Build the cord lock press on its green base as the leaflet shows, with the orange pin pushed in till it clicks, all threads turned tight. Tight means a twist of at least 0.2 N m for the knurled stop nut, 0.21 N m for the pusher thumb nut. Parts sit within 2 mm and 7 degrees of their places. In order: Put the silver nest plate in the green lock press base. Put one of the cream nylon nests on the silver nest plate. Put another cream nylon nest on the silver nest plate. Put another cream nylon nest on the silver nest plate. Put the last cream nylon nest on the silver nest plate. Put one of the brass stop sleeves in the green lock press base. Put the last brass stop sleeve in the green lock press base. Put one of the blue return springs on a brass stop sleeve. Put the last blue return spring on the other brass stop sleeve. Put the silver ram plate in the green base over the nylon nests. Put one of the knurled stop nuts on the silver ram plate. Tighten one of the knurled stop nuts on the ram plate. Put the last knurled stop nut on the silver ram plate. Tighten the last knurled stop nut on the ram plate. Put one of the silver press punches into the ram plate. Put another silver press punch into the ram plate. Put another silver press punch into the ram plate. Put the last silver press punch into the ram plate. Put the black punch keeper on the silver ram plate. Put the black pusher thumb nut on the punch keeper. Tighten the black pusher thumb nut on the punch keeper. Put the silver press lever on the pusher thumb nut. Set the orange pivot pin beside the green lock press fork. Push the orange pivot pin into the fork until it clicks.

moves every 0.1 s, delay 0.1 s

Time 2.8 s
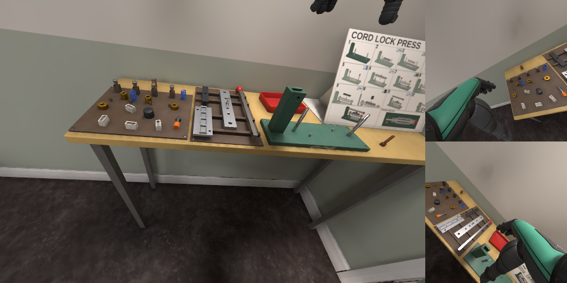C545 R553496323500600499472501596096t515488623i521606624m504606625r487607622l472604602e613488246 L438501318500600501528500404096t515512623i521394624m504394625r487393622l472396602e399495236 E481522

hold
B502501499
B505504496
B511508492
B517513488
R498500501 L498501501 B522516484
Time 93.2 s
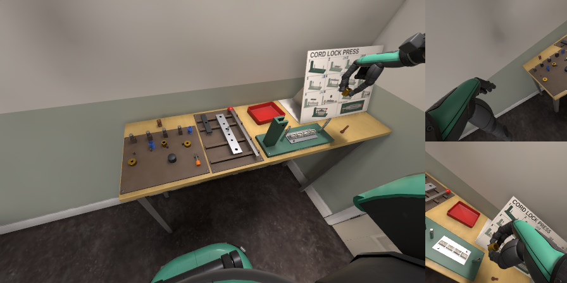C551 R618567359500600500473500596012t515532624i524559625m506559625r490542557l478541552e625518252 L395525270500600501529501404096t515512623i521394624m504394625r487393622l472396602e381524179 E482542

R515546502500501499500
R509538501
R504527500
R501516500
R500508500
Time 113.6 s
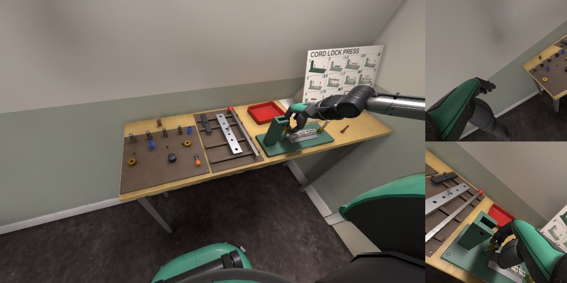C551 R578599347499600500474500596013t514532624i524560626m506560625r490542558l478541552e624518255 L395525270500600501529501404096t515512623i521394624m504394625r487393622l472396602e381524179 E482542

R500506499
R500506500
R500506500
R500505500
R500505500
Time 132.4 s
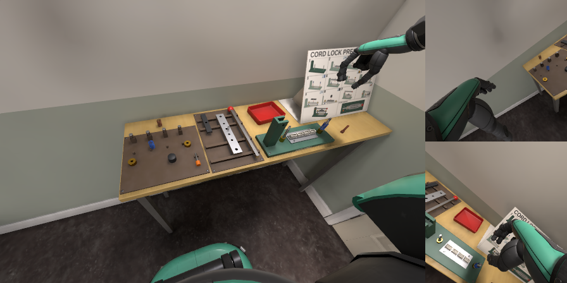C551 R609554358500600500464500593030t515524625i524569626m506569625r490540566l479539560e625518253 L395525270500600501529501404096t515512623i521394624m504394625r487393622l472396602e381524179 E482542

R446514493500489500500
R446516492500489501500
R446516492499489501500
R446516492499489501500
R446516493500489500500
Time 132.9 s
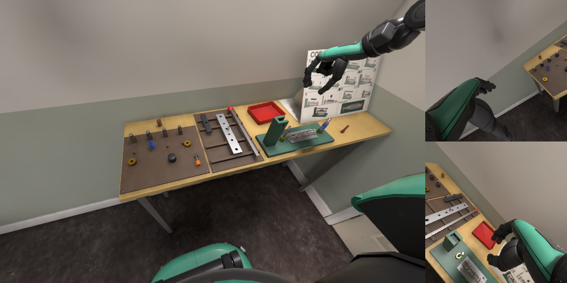C551 R581560354500600500446501584030t515524625i524569626m506569625r490540566l479539560e624520257 L395525270500600501529501404096t515512623i521394624m504394625r487393622l472396602e381524179 E482542

R446516493500489500500
R445516492500489500500
R445516492500489501500
R446515492501489501500
R446515492500489500500
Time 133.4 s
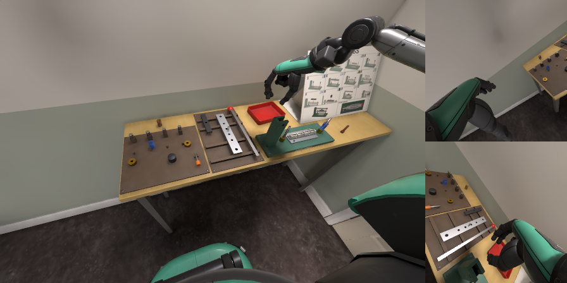C551 R553569351501600499430501572030t515524625i524569626m506569625r490540566l479539560e621529268 L395525270500600501529501404096t515512623i521394624m504394625r487393622l472396602e381524179 E482542

R446516492500489500500e481524530
R446516493500489500500
R446515492501489501500
R446516492500489501500
R446516492500489500500
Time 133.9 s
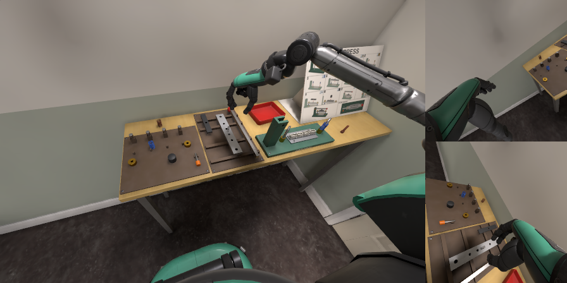C551 R524577347500600500418500557030t515524625i524569626m506569625r490540566l479539560e611542284 L395525270500600501529501404096t515512623i521394624m504394625r487393622l472396602e381524179 E482542

R446516492500490500500
R446515492501490500500e464517524
R446515492501489501500e462514522
R446516492501489501500
R446516492500489501500
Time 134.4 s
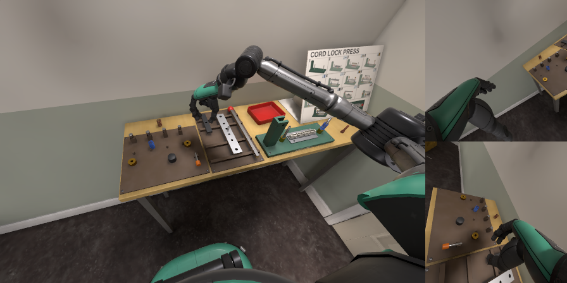C551 R496585343501600500408501539030t515524625i524569626m506569625r490540566l479539560e592553298 L395525270500600501529501404096t515512623i521394624m504394625r487393622l472396602e381524179 E482542

R446516492500489500500
R446515492501489500500
R446515492501489501500
R448516493500490501500
R450517493500492501500
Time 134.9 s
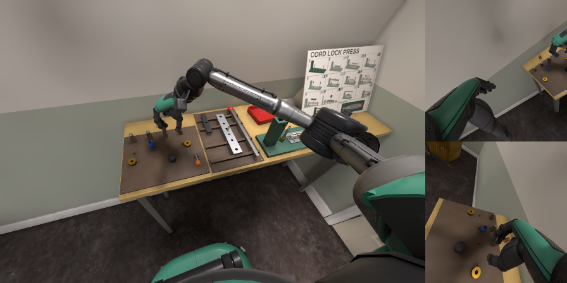C551 R468594340500600500402500520030t515524625i524569626m506569625r490540566l479539560e568559306 L395525270500600501529501404096t515512623i521394624m504394625r487393622l472396602e381524179 E482542

R460518494501493501500
R474520496501494501500e477503499
R489517499
R497512501
R501507501500500500500
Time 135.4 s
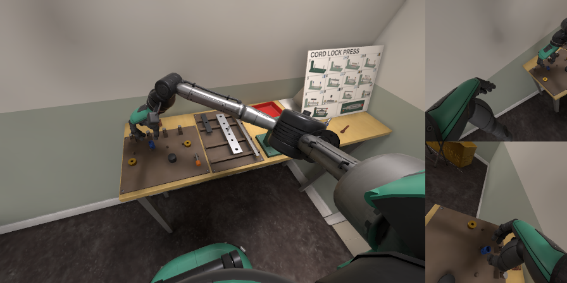C551 R450603337500600500400500508030t515524625i524569626m506569625r490540566l479539560e552561306 L395525270500600501529501404096t515512623i521394624m504394625r487393622l472396602e381524179 E482542

hold
hold
R500500500
hold
hold
R500505500500500501500
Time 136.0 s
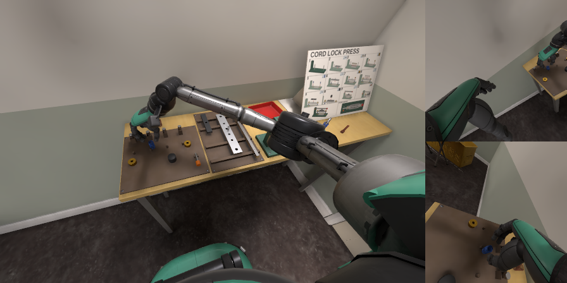C551 R450605338500600500400500508030t515524625i524569626m506569625r490540566l479539560e551562306 L395525270500600501529501404096t515512623i521394624m504394625r487393622l472396602e381524179 E482542

R500510500
R500513500
R500512499
R500509499
R500506500
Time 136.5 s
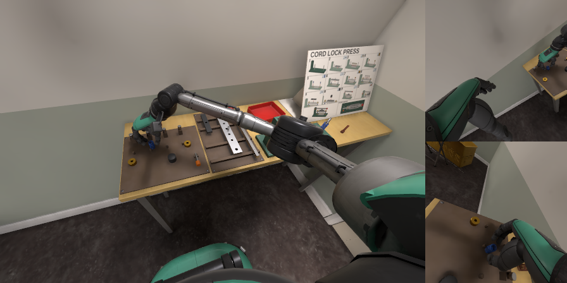C551 R450610337499600500400499508030t515524625i524569626m506569625r490540566l479539560e551564305 L395525270500600501529501404096t515512623i521394624m504394625r487393622l472396602e381524179 E482542

hold
hold
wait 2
Rt500504500i500497500m500498500
Rt500507500i500494500m500495500
hold
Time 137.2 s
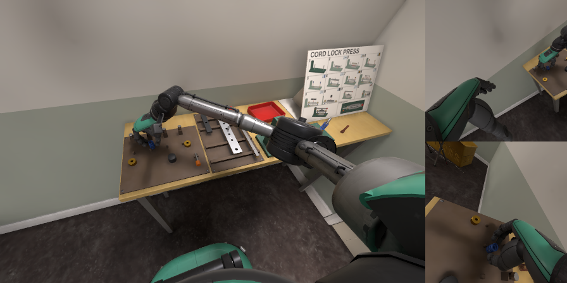C551 R450611337499600500400499508026t515526625i524567626m506568625r490540566l479539560e551564305 L395525270500600501529501404096t515512623i521394624m504394625r487393622l472396602e381524179 E482542

Rt500506500i500494500m500495500
Rt500506500i500494500m500495500
Rt500506500i500494500m500495500
Rt500501499i500499499m500495500
Rm500495500
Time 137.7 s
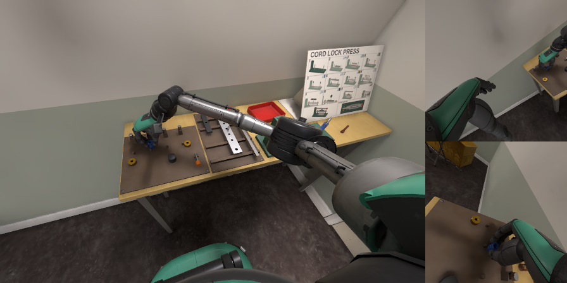C551 R450611337499600500400499508012t515534625i524560626m506560625r490540566l479539560e551564305 L395525270500600501529501404096t515512623i521394624m504394625r487393622l472396602e381524179 E482542

Rt501507498i499496499m500499499r500500499
Rt500510498i499495500r500500497l500500498
R500498500t500509498
R501490500t501507499i499495499m500498499r500500497l501500497
R504481500500501500500t501506499i499495498
